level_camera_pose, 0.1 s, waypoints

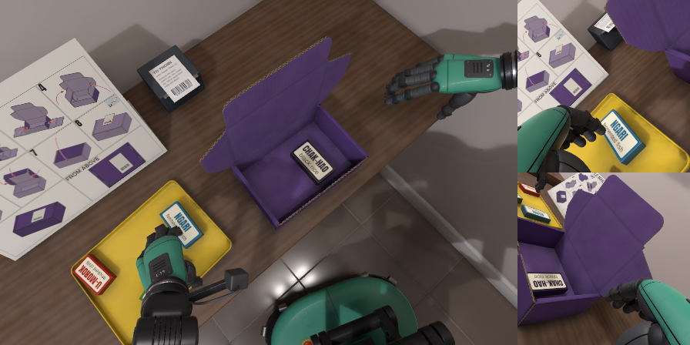R 295 526 302, -26 96 5, -95 -27 18, 96, tips 15 -13 123, 21 106 124, 4 107 126, -12 107 122, -28 102 104. L -158 578 18, 1 100 0, 49 0 -87, 86, tips 15 4 124, 21 -97 126, 4 -98 125, -12 -97 122, -28 -98 106. Base. Camera 1449, -3 95 31, 100 3 0
R574632325474596505405473518096t500500500i500500500m500500500r500500500l500500500 L461644255501600500549500413086t500500500i500500500m500500500r500500500l500500500 B500500500

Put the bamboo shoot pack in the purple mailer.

R574632325474596505405473518095i500501500m500501500l499502499 L456645251501600500557499418086t500501500i500501500
